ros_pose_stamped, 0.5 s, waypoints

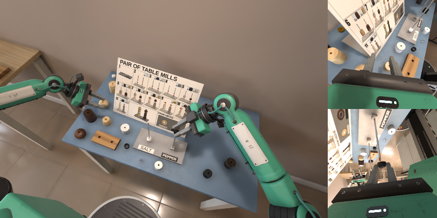R 522 -51 225, -44 55 -71, -79 -61 1, 23. L 532 348 126, 35 -66 -67, -88 -47 0, 40. Base. Camera 242 -109 806, 50 21 -84, 45 -89 4
right_pose: {position: {x: 0.5216, y: -0.0509, z: 0.2253}, orientation: {x: -0.829, y: 0.408, z: 0.346, w: 0.164}}
right_gripper: {position: 0.0228}
left_pose: {position: {x: 0.5319, y: 0.3477, z: 0.1263}, orientation: {x: 0.783, y: -0.470, z: 0.349, w: 0.209}}
left_gripper: {position: 0.0396}
base: {forward: 0.0000, left: 0.0000, turn_left: 0.000}

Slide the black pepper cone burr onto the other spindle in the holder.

right_pose: {position: {x: 0.5242, y: -0.0480, z: 0.1067}, orientation: {x: -0.829, y: 0.407, z: 0.345, w: 0.169}}
right_gripper: {position: 0.0088}
left_pose: {position: {x: 0.5313, y: 0.3469, z: 0.1271}, orientation: {x: 0.783, y: -0.470, z: 0.350, w: 0.208}}
